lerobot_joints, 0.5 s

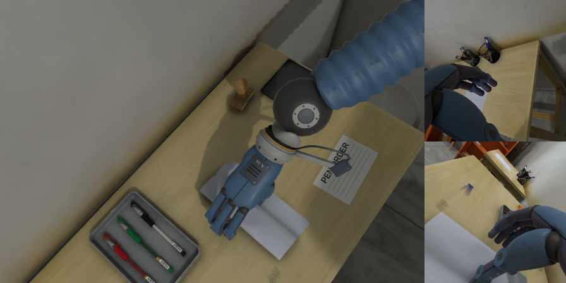R joints 68 116 -84 132 132 -23 -60, 405 -533 24, 17 14 -98, 74 63 22, 75, tips 15 -7 141, 23 84 142, 6 84 142, -11 84 137. L joints 95 27 -69 106 55 -98 70, 753 -4 239, 0 0 -100, -100 0 0, 116, tips 15 27 139, 23 -111 142, 6 -111 142, -10 -112 137. Torso joints 221. Camera 416 -374 670, 5 -44 -90, -99 8 -10
{"right_j1.pos": 67.6, "right_j2.pos": 115.7, "right_j3.pos": -84.1, "right_j4.pos": 131.6, "right_j5.pos": 131.9, "right_j6.pos": -23.2, "right_j7.pos": -60.3, "right_grip.pos": 65, "right_thumb_x.pos": 14.8, "right_thumb_y.pos": -6.6, "right_thumb_z.pos": 141.3, "right_index_x.pos": 22.9, "right_index_y.pos": 83.6, "right_index_z.pos": 142.1, "right_middle_x.pos": 5.9, "right_middle_y.pos": 84.0, "right_middle_z.pos": 141.9, "right_ring_x.pos": -10.6, "right_ring_y.pos": 84.4, "right_ring_z.pos": 137.4, "left_j1.pos": 95.0, "left_j2.pos": 26.6, "left_j3.pos": -69.4, "left_j4.pos": 105.6, "left_j5.pos": 54.5, "left_j6.pos": -98.4, "left_j7.pos": 69.5, "left_grip.pos": 100, "left_thumb_x.pos": 15.2, "left_thumb_y.pos": 26.8, "left_thumb_z.pos": 138.8, "left_index_x.pos": 23.0, "left_index_y.pos": -110.8, "left_index_z.pos": 142.2, "left_middle_x.pos": 6.0, "left_middle_y.pos": -110.9, "left_middle_z.pos": 142.1, "left_ring_x.pos": -10.5, "left_ring_y.pos": -111.6, "left_ring_z.pos": 137.4, "t1.pos": 221.4}

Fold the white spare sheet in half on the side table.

{"right_j1.pos": 89.5, "right_j2.pos": 117.2, "right_j3.pos": -102.7, "right_j4.pos": 126.2, "right_j5.pos": 151.6, "right_j6.pos": -37.8, "right_j7.pos": -88.3, "right_grip.pos": 52, "right_thumb_x.pos": 15.2, "right_thumb_y.pos": 1.2, "right_thumb_z.pos": 143.0, "right_index_x.pos": 22.9, "right_index_y.pos": 78.1, "right_index_z.pos": 142.2, "right_middle_x.pos": 5.8, "right_middle_y.pos": 76.8, "right_middle_z.pos": 142.0, "right_ring_x.pos": -10.6, "right_ring_y.pos": 79.0, "right_ring_z.pos": 137.5, "left_j1.pos": 95.1, "left_j2.pos": 26.6, "left_j3.pos": -69.3, "left_j4.pos": 105.5, "left_j5.pos": 54.6, "left_j6.pos": -98.5, "left_j7.pos": 69.4, "left_grip.pos": 100, "left_thumb_x.pos": 15.2, "left_thumb_y.pos": 26.8, "left_thumb_z.pos": 138.8, "left_index_x.pos": 23.0, "left_index_y.pos": -110.8, "left_index_z.pos": 142.2, "left_middle_x.pos": 6.0, "left_middle_y.pos": -110.9, "left_middle_z.pos": 142.1, "left_ring_x.pos": -10.5, "left_ring_y.pos": -111.6, "left_ring_z.pos": 137.4, "t1.pos": 220.3}
